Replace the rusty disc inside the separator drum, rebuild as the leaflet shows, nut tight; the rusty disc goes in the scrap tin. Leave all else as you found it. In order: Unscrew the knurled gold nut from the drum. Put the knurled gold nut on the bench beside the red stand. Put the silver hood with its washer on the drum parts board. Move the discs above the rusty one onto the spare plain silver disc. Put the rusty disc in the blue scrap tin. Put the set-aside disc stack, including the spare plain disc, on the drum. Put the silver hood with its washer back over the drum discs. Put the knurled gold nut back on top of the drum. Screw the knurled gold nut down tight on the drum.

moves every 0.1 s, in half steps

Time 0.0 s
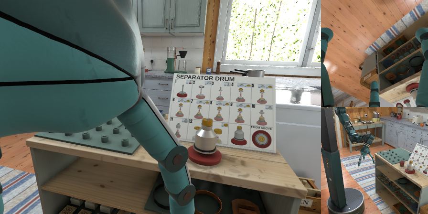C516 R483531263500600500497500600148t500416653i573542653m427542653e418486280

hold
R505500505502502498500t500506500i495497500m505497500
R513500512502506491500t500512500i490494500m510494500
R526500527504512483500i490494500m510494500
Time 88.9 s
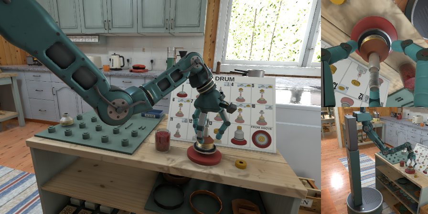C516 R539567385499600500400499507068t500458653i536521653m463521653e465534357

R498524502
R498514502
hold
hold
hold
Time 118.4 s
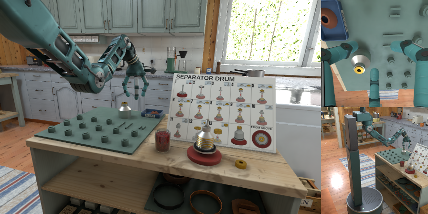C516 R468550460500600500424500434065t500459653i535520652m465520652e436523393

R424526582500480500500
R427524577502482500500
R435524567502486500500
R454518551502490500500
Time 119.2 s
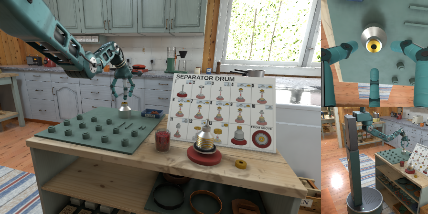C516 R451555478500600500434500425065t500459653i535520652m465520652e428512402

hold
hold
hold
R499506504
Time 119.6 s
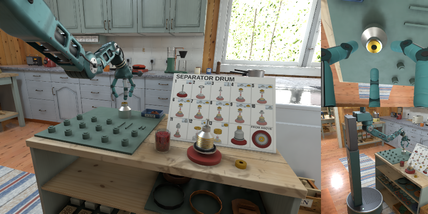C516 R452555478500600500434500425065t500459653i535520652m465520652e428513402

R499506504
hold
hold
R500512502t500503500i498499500m502499500
R500522502t500505500i496497500m504498500
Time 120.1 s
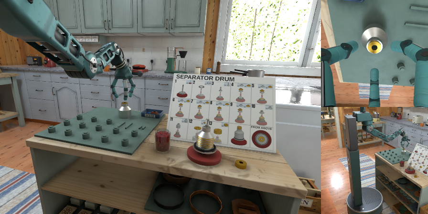C516 R452556478500600500434500425065t500459653i535520652m465520652e428513402

R498534502t500505500
R498540502t500505500i496498500m504498500
R498538502t500508498i491495498m509495498
R501530504t500502500i498499500m501499500
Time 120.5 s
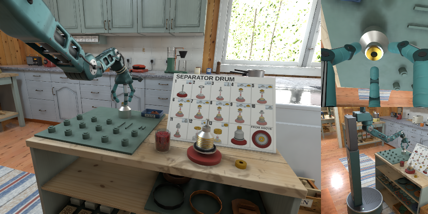C516 R452563478500600500434500425052t500466652i530517652m470517652e428514401

R499524504m501500500
R498520502
R498512502
hold
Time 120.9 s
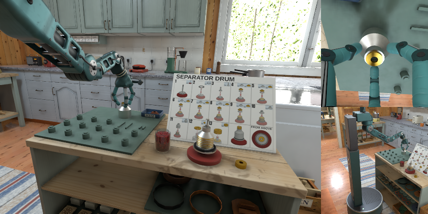C516 R452566478500600500434500425051t500466653i529517652m471517652e428514401

hold
R498504502
Rt500503500i498499500m502499500
Rt500509500i493496500m507496500
Rt500512500i490494500m510494500
Rt500502500i498499500m502499500
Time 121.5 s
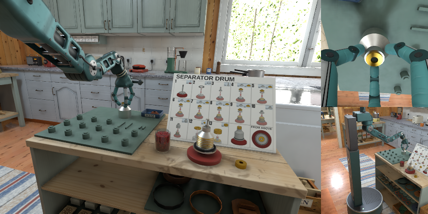C516 R452566478500600500434500425038t500474653i524514653m476514652e428515401

Rt500505498i494496498m506497498
Rt500509496i490494495m510494495
Rt500512496i486492495m513492495
Rt500509497i490494496m510494496
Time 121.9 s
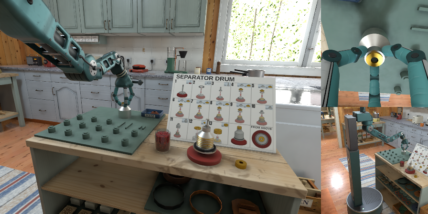C516 R452566478500600500434500425030t500477652i520512652m479512651e428515401

Ri490494496m510494496
Rt500509497m511494496
Ri489494495
Rm512493495
Rt500510496i488493495
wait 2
Ri487493494m513493494
Rt500511496
Rm513492494
Rt500511495m514492493
R498500502i486492493
R498490502t500512495m515492493
R499476504i485492493
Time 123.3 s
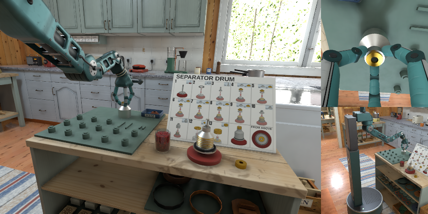C516 R452565478500600500434500425029t500477652i520512652m480512652e428515401

R499450504
R500428502
R505422495
R513434485498504500500
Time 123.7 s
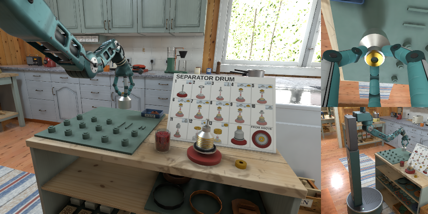C516 R453552478500600501434500425029t500477652i520512652m480512652e428512402

R528456469498508500500
R542470456500510500500
R556480439500514498500
R568476428498518498500
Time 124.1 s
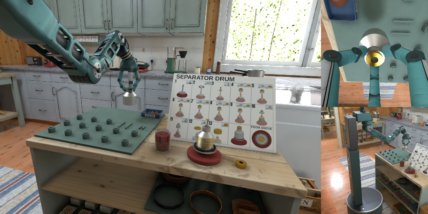C516 R463544467500600501427501431029t500477652i520512652m480512652e432516399

R573476421498520500500
R573476421498520500500
R575478420498520500500
R575480422498522500500
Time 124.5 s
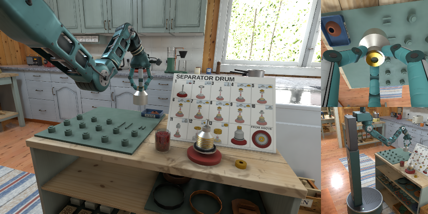C516 R476539452500600501419500441029t500477652i520512652m480512652e441521393

R575482420498522500500
R574482418498524500500
R574482418498524498500
R575484420498524498500
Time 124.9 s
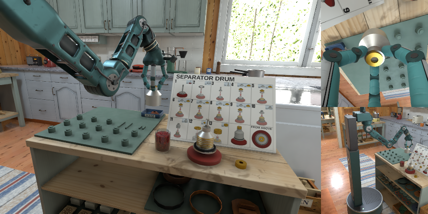C516 R494535433500600500410500457029t500477652i520512652m480512652e450523387

R575486420500526500500
R574488418500526500500
R574490418498526500500
R574490418498526498500
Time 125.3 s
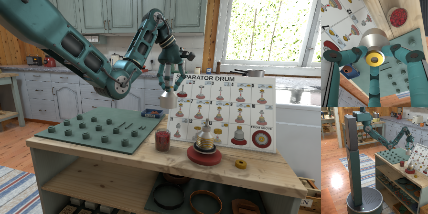C516 R508533418499600501404500472029t500477652i520512652m480512652e459523380

R576490418498526498500
R574492418500526498500
R575494420500526500500
R575496420500526500500
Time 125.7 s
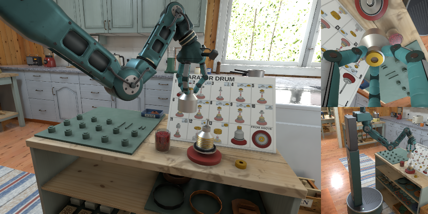C516 R526531399499600501400499493029t500477652i520512652m480512652e469522372

R569496424500524498500
R559498434498520498500
R543498452498514498500
R524500470500510500500
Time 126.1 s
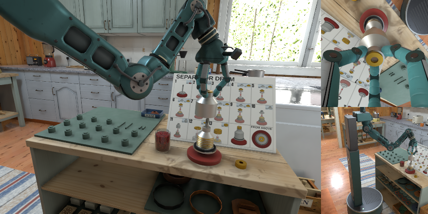C516 R538530386499600500400499506029t500477652i520512652m480512652e476519365

R510500488
hold
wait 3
R496500501
R494498499
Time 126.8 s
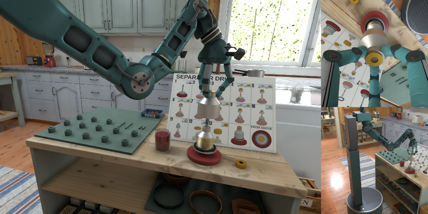C516 R539530385499600500400499507029t500477652i520512652m480512652e477519364

hold
hold
hold
R498512500498500498500
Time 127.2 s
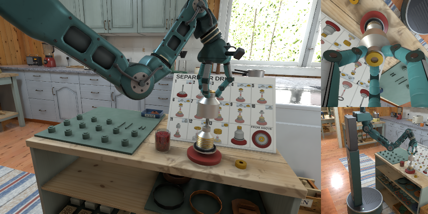C516 R538530385500600500400500507029t500477652i520512652m480512652e477519364

R498526500495500497500
R498546500
R496560501
R496570501500500498500
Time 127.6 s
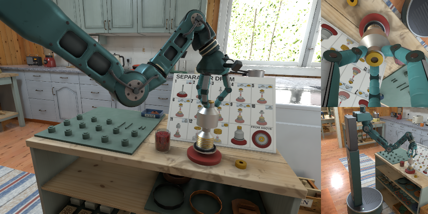C516 R539540385501600498400501507029t500477652i520512652m480512652e474523363

R498570500
R498556500
R496542501
R496530501
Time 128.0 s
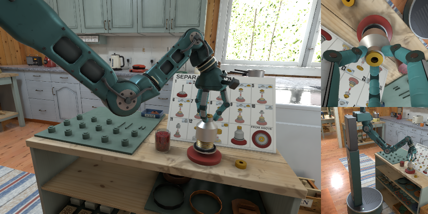C516 R539551384501600498400501507029t500477652i520512652m480512652e469529360

R496526501
R498524500
R498524500
R498520500
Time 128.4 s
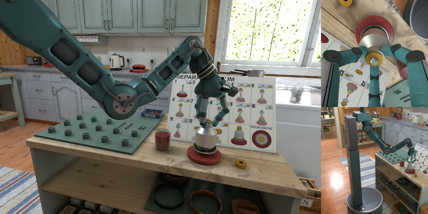C516 R539556384501600498400502507029t500477652i520512652m480512652e468531359

R496518501
R496512501
hold
hold
R498506502
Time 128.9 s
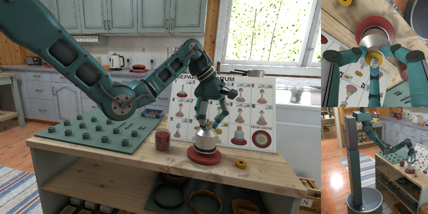C516 R539557384502600498400502507029t500477652i520512652m480512651e467531359

hold
hold
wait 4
R497506505
hold
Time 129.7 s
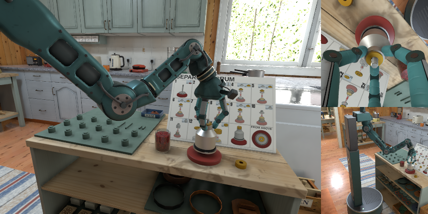C516 R539557385502600498400502507029t500477652i520512652m480512651e467531359

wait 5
Rt500506498i492496497m508496497
Rt500499500i499500500m501500500
Ri501500500m499500500
Rt500499500i501501500m499501500
Rt500498500i502501500m498501500
Rt500497500i502501500m498501500
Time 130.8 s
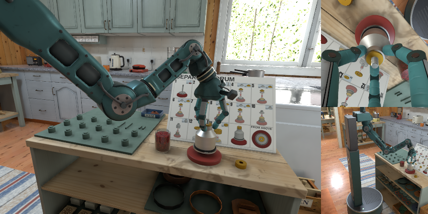C516 R539558385502600498400502507034t500475652i522513652m478513652e467531359

Rt500494500i505503500m495503500
hold
Rt500496500
hold
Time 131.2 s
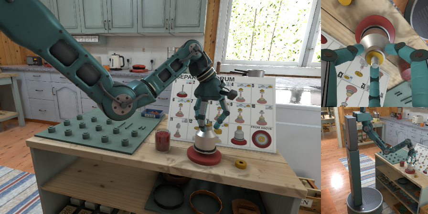C516 R539558385502600498400502507044t500470652i526515652m474515652e467531359

hold
hold
R496496501
R496486501
R498466502
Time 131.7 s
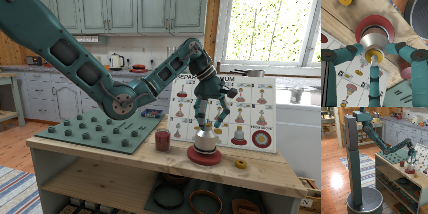C516 R539556385502600498400502507046t500468652i527516652m473516652e467531359

R498446502
R504440499
R510454498500502502500
R522480495500504502500
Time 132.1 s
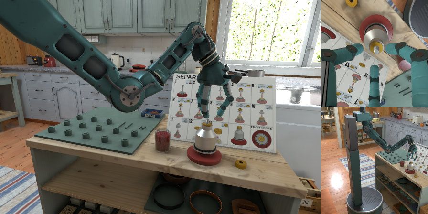C516 R540545385501600499400501508046t500468652i527516652m473516652e472526361

R535510492500504502500
R550538485500506502500
R563556478500510502500
R567568471500512500500
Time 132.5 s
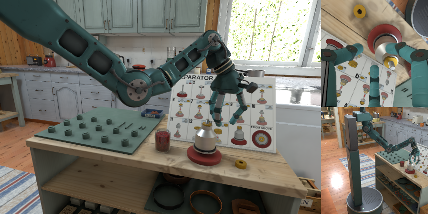C516 R550552382499600499401499513046t500468652i527516652m473516652e477522360

R566572465502512500500
R555574461502512498500
R543568462502510498500
R528558467501508496500
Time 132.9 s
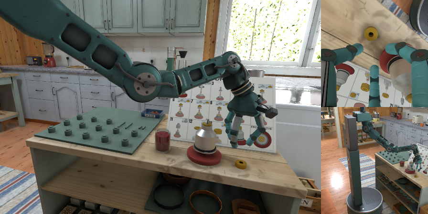C516 R563568373498600500402498521046t500468652i527516652m473516652e482518356

R515538474501506496500
R503522485
hold
R496502499
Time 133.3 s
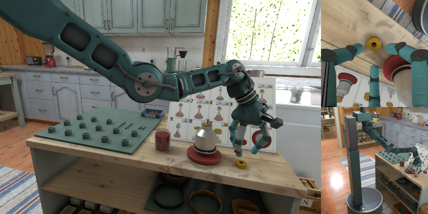C516 R565572371500600500403500523046t500468652i527516652m473516652e483518354

hold
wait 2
R494508499
R494520499
R494536499
